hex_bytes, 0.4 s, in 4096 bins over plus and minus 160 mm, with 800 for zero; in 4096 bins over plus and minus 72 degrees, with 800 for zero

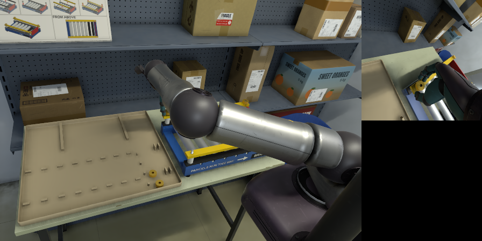R 22 581 844, -1 100 -2, 60 3 80, 34, tips 14 23 124, 24 72 125, 6 72 125, -10 41 61, -22 40 55. Base. Camera 710, 8 59 80, 99 -13 0

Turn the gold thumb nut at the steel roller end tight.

7E080480A80B7F93F0A458008008008008008007FF7F080180180582F8117EF819800800800
